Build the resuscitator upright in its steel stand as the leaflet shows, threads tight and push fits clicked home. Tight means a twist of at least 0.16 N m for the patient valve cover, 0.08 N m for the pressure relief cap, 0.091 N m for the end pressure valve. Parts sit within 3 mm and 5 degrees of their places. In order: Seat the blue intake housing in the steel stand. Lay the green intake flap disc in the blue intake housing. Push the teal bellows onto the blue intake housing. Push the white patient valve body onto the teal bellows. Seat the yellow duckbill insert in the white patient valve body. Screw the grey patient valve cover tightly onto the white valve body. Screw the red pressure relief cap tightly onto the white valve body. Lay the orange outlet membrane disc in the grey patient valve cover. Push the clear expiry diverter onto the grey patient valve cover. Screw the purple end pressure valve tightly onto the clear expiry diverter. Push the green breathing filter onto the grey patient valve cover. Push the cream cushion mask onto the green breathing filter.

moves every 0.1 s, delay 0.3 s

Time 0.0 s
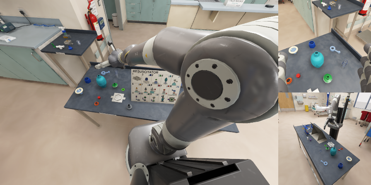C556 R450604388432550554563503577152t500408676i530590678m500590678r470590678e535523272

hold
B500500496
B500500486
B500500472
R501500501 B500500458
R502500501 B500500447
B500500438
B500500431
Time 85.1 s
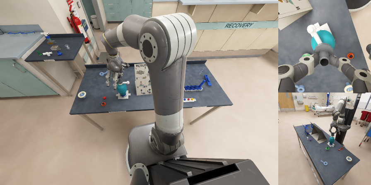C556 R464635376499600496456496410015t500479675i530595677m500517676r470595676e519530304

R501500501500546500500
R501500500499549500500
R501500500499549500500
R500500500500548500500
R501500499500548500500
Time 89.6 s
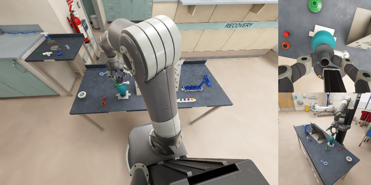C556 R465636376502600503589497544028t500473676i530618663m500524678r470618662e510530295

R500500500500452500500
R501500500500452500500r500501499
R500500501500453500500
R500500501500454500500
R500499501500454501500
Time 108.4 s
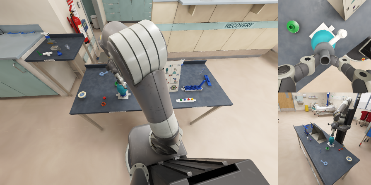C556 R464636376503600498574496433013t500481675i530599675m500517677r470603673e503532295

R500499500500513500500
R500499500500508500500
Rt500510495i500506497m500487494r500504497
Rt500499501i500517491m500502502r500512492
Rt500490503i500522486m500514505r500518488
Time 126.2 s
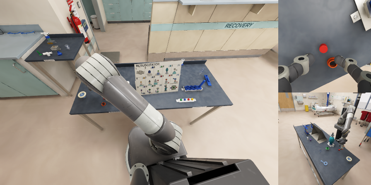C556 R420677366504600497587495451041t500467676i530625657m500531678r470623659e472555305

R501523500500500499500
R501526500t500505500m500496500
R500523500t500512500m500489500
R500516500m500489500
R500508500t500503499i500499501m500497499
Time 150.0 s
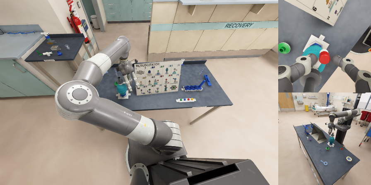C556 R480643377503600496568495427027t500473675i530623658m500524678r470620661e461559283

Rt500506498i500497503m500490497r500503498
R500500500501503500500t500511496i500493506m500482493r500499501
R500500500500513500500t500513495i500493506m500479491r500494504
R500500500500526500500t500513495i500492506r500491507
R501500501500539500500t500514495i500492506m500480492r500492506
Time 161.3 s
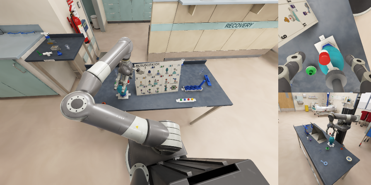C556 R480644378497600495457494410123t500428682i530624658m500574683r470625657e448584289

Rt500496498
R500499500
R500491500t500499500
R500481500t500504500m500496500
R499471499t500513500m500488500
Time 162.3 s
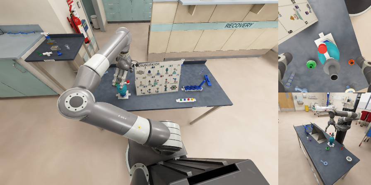C556 R478631377497600495460494408135t500419676i530625657m500578678r470625657e451576288

R460499487500463500500t500507500m500488500
R464501487500463500500t500507500m500488500
R465503486501462501500t500508499m500488500
R467505485501462501500t500509500m500488499
R470506485501463501500t500509500m500488494
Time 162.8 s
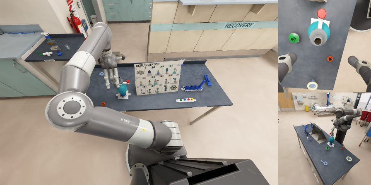C556 R453626370502600495531495405105t500430676i530625657m500558678r470625657e456565275

R471507485500463501500t500510500m500488488
R473510484500462501500t500510500m500488484
R475512484501462501500t500510500m500496493
R476515484501463501500t500509498m500497494
R478518485500463501500t500511491
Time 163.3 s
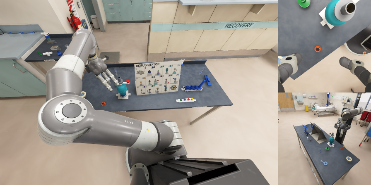C556 R437630361503600498587496451071t500443676i530625657m500537666r470625657e461558268

R481522487500463501500t500512487
R484525488500463501500t500512484
R487528490500463501500t500512495i500497502m500491497r500498501
R490532493500462501500t500498501i500500499m500500499r500499500
R494535495500463502500t500499498i500501499m500502500r500501499
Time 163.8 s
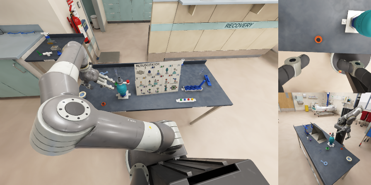C556 R425641354503600500598497521050t500461664i530625657m500534660r470625657e465554266

R496538496499463502500
R498541498499463501500m500502501
R499544500500465501500t500500499e495506514
R500543499500470501500t500500499e493509512
R501540499500477501500
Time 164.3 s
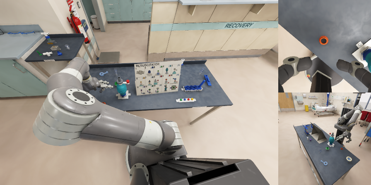C556 R421662351501600500558500581047t500463659i530625656m500534660r470625656e465553272

R501532500500487501500
R501524500
R501513500501500500500
R500504500
hold
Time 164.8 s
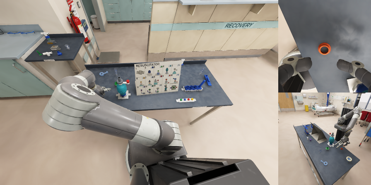C556 R421681350500600499526501597047t500463658i530625657m500534660r470625657e461559278

hold
R500507500
R500516500
R501523501
R501525501t500503500m500496500
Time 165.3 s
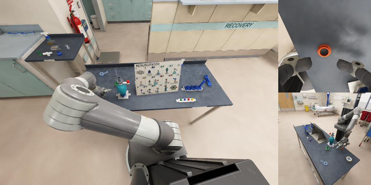C556 R421684351500600500526500597047t500463658i530625657m500534660r470625657e460560278

R501522500t500511500m500489500
R500515500t500501500i500498501m500497499r500498501
R500508500t500504500i500500501m500498500r500499500
R500502500t500504500m500496500r500501500
Rm500496501
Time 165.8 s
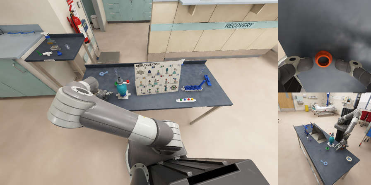C556 R421695351500600500526500597036t500469658i530625657m500528660r470625657e457565281

Rt500504500m500496500
Rt500500499m500499499
Rt500501499i500497503m500496498r500497503
Rt500503498i500493506m500493497r500493506
Rt500504498i500493506m500493497r500493506
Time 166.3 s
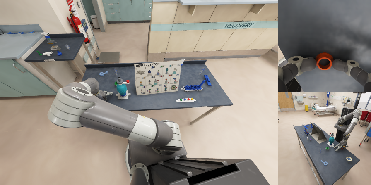C556 R421696351500600500526500597030t500472658i530624657m500525660r470625657e456566281

Rt500505498i500492506m500492497r500492506
Ri500492506r500492506
Ri500492506r500492506
Ri500492505r500492505
Ri500492505r500492505
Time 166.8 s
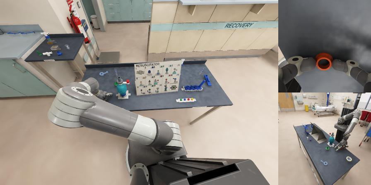C556 R421696351500600501526499597030t500471658i530616664m500524660r470616664e456566281

R500500498i500492505r500492505
R499493498i500492505r500492505
R498484501i500492505r500492505e504494499
R495473508i500492505r500492505e506492501
R494464515i500492504r500492504e508490505
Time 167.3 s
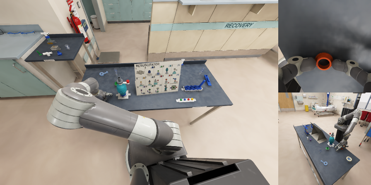C556 R421694351500600501526499597030t500471658i530608669m500524660r470608669e457565280

R499458521499500500500i500493504r500492504e510488508
R505456523e512486510
R510456525499500500500i500496502r500496502e514485512
R515458525e515486512
R520459525499500500500e516485512
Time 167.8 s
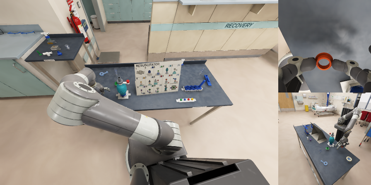C556 R420674359500600500526500597030t500471658i530598675m500524660r470597675e462559282

R523460523e517485511
R526462522499501500500e518486511
R528463521499501500500e518486510
R532464519e519486509
R535466517499500500500e520486508
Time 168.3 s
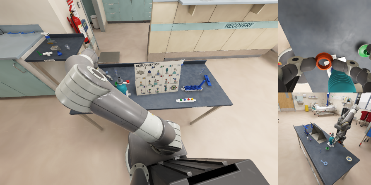C556 R430654371499600499526501597030t500471658i530595676m500524660r470595676e469552287

R537468513e521485506
R540471510499500500500e522484503
R542478503
R540487496499501500500
R529497491
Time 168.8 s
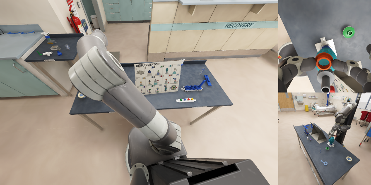C556 R451633381498600497527503596030t500471658i530595676m500524660r470595676e483541292

R517504490
R507505493
hold
hold
R500500501
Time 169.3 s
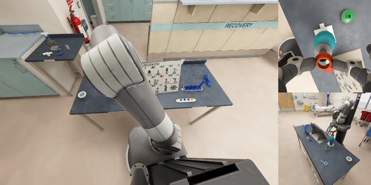C556 R465631377498600497527504596030t500471658i530595676m500524660r470595676e492535288

hold
hold
R501504499
R501509498501500499500
R500511498
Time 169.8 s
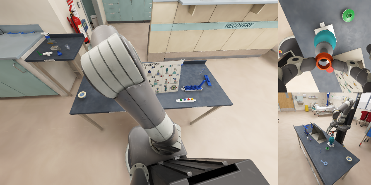C556 R465631377498600497527504596030t500471658i530595676m500524660r470595676e492535288

R500512499
R501514500
R500517500
R500517500
R500514500
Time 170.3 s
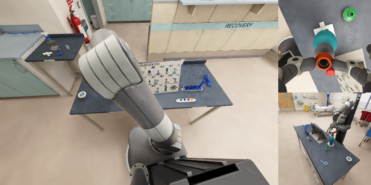C556 R465638377499600497528503596030t500471658i530595676m500524660r470595676e490536289

R500508500
hold
hold
Rt500503499m500496499
Rt500499500m500499500
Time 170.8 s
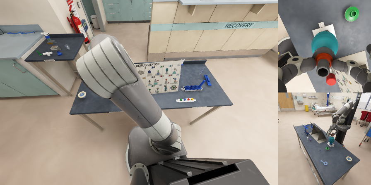C556 R465644377499600497527503596030t500471658i530595676m500524660r470595676e488538290

Rt500498500m500502500
Rt500497500m500503500
Rt500496500m500505500
Rt500496500i500508496m500507501r500509496
Ri500517491m500507501r500517491
Ri500522486m500506501r500520488
Ri500519487m500505501r500518487
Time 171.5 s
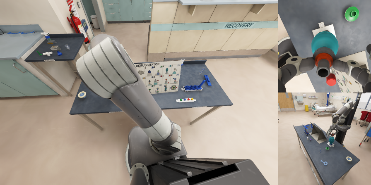C556 R465644377499600497527503596036t500468658i530595676m500527659r470595676e488538290

Ri500512490r500513490
R500497500i500507494m500503501r500509493
R501492500i500503497
R501486500i500503497m500499500r500502498e503498496
R500479500m500498500e504497495
